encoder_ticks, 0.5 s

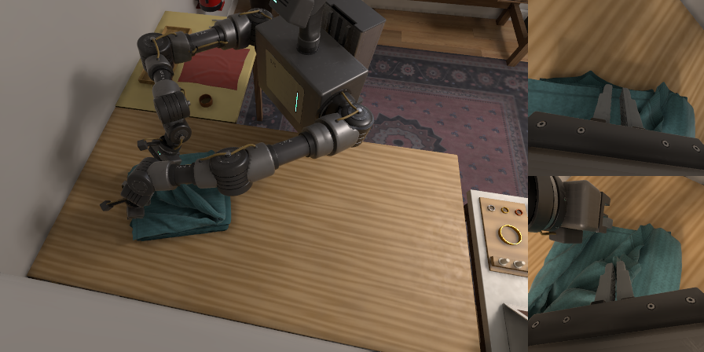R joints 99 6 -91 92 -82 -31 -14, 640 -16 124, 65 6 -76, 13 -99 3, 5. L joints 98 -1 -113 42 -48 19 -53, 763 14 68, 36 -35 -87, -37 -91 21, 14. Torso joints 608. Base. Camera 553 583 1016, -22 -40 -89, -85 53 -3
3174,2112,1008,3090,1114,1695,1890,5,3159,2032,757,2528,1506,2269,1440,14,608,0,0,2048

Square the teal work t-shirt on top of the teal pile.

3174,2112,1008,3090,1114,1695,1890,0,3239,2096,762,2585,1454,2294,1420,30,608,0,0,2048
